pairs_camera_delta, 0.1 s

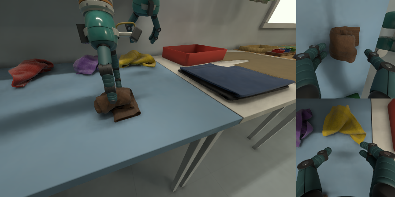R -24 -252 416, -17 45 87, 93 -21 29, 69, tips 0 -44 146, 12 42 146, -12 43 147. L -85 -23 243, 8 94 35, 26 31 -91, 93, tips 0 56 145, 12 -55 147, -12 -55 147. Base. Head -20 35. Camera 176, 0 -81 -58

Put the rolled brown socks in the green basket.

R: position x=-4 y=-2 z=+5 rotation rx=+1.0 ry=+0.5 rz=+1.0 grip=+1 thumb thumb_x=+0 thumb_y=+0 thumb_z=+0 middle middle_x=+0 middle_y=+0 middle_z=+0 | L: position x=+0 y=+12 z=+7 rotation rx=+0.2 ry=+0.1 rz=+0.0 grip=+1 thumb thumb_x=+0 thumb_y=+0 thumb_z=+0 index index_x=+0 index_y=+0 index_z=+0 middle middle_x=+0 middle_y=+0 middle_z=+0 | base forward=+0 left=+0 turn_left=+0.0
